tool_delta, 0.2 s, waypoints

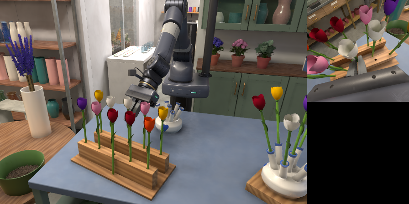R -78 355 654, -45 67 -60, -79 1 61, 6. Base. Camera 516, 1 41 91, 100 -2 0

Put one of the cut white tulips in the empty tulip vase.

R520500481500500500501 B500500500
